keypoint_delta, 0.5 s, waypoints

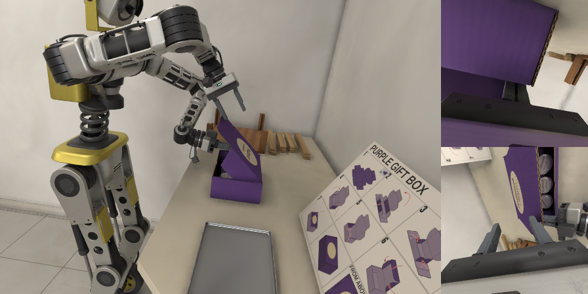R 68 217 927, 54 84 -5, -84 54 9, 58. L 87 378 998, 99 15 -8, 8 2 100, 2. Base. Camera 1311, 3 35 93, 100 -10 0

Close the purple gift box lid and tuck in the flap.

R475565502509487501522491497 L500499500499502495500502504 B500500500
